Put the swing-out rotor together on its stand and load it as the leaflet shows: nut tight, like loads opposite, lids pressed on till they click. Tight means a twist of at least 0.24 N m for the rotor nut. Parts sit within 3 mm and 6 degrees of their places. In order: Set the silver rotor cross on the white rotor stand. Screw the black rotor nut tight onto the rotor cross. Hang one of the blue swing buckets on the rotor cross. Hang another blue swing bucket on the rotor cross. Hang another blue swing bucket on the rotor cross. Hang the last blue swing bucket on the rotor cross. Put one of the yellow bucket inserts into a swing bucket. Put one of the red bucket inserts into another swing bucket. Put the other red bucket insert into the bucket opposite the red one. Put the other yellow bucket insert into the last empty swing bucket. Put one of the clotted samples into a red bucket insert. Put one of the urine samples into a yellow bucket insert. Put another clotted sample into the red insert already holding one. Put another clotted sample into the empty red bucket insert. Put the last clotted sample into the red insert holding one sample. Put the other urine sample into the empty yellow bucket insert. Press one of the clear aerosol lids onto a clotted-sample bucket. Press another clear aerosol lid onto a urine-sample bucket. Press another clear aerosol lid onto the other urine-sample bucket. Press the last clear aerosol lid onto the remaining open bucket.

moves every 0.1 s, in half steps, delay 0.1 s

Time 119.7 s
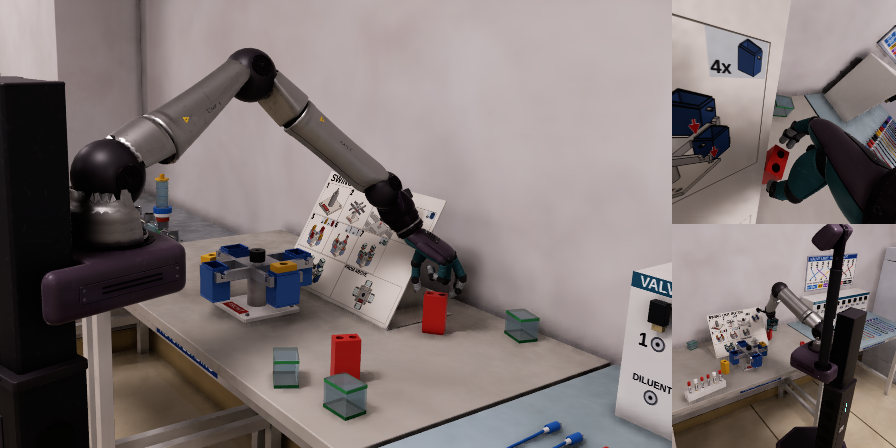C514 R557628629502600509596500472057t515511624i524583625m507582625r490540566l479539560e461521611

hold
hold
hold
R499500498t500511500i500489500m500489500
R499502498t500510500i500495500m500496500r500500499l500500499
Rt500504500i500497500m500497500r500501500
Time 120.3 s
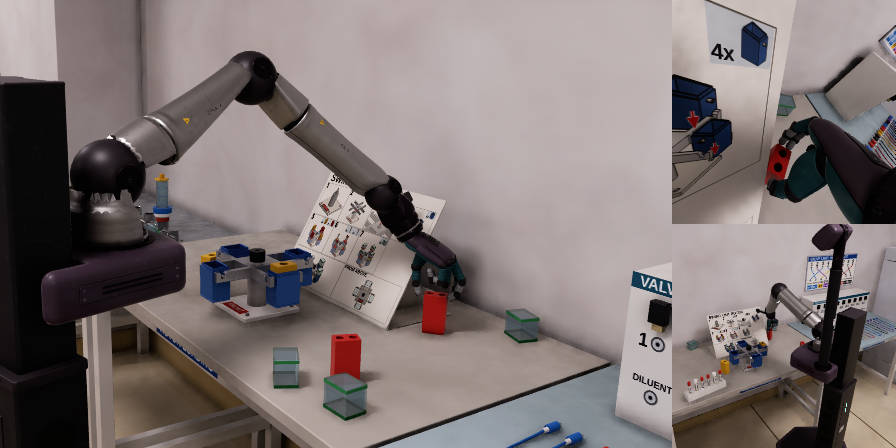C514 R557630629502600510596500472046t515516624i524577625m507577625r490540566l479539560e462522612

R499502498t500502500i500498500m500498500
R499502498t501516497i499489498m499489497r500500498l500501499
Rt502530492i498483497m499483495r500500497l500500497
R499494498t503536489i498482496m499482494l501500497
R498482497r500500497l501501497
R493460495t503536488i499481495m500482494r500500497l501501498e495468484
